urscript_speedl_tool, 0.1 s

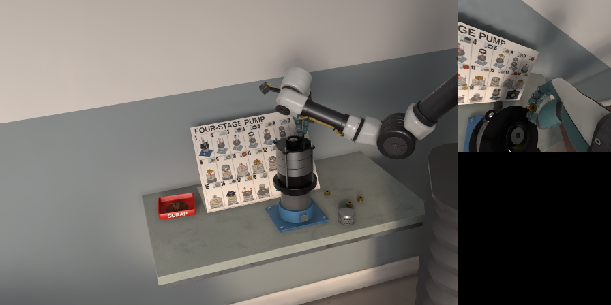R 176 600 1389, 0 100 0, 36 0 93, 13, tips 15 32 124, 24 61 125, 6 60 125, -10 43 56, -22 42 51. Base. Camera 880, -4 43 90, 100 9 0

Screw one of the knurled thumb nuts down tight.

speedl(in_tool([-0.001, 0.003, -0.002, 0.01, 0.03, 0.05]), a=5)
rq_move(255)
set_thumb([-0.009, -0.046, 0.020])
set_index([0.006, 0.028, 0.012])
set_middle([-0.002, 0.024, 0.012])
set_ring([0.000, 0.000, 0.000])
set_little([0.000, 0.000, 0.000])
set_base([0.000, 0.000, 0.00])
